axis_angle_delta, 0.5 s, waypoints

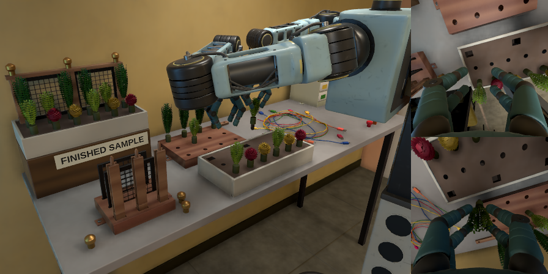R 430 -40 191, 2 0 -100, 46 89 1, 21, tips 19 -19 131, 19 19 131, -19 19 131, -19 -19 131. L 393 170 193, 0 0 -100, -42 -91 0, 39, tips 19 28 131, 19 -27 131, -19 -27 131, -19 27 131. Base. Camera -190 871 552, 63 -66 -41, -73 -69 0

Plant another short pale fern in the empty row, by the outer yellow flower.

right position: -9.4 -0.3 -0.8; rotation: 0.01 0.07 -1.00 12.0; gripper: 0.7; thumb: 0.0 0.2 0.0; index: 0.0 -0.5 -0.1; middle: 0.0 -0.5 -0.2; ring: 0.0 0.6 -0.1
left position: 0.0 0.0 0.0; rotation: 0.99 -0.12 -0.06 0.1; gripper: 3.9; thumb: 0.0 0.0 0.0; index: 0.0 -0.1 0.0; middle: 0.0 0.0 0.0; ring: 0.0 0.1 0.0
base: 0.0 0.0 0.0
